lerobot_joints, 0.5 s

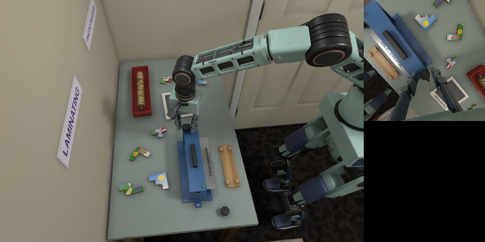R joints -12 49 -24 74 21 62 93, 634 -23 137, 0 0 -100, 95 -31 0, 41. Torso joints 385. Base. Camera 654 510 925, -1 -58 -82, -100 4 -2
{"j1.pos": -12.0, "j2.pos": 48.6, "j3.pos": -24.4, "j4.pos": 73.9, "j5.pos": 20.9, "j6.pos": 61.6, "j7.pos": 93.2, "grip.pos": 30, "t1.pos": 385.4, "forward.pos": 0.0, "left.pos": 0.0, "turn_left.pos": 0.0}

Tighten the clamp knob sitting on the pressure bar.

{"j1.pos": -3.9, "j2.pos": 47.0, "j3.pos": -10.6, "j4.pos": 73.4, "j5.pos": 9.1, "j6.pos": 60.4, "j7.pos": 37.5, "grip.pos": 30, "t1.pos": 385.3, "forward.pos": 0.1, "left.pos": -0.2, "turn_left.pos": 0.0}
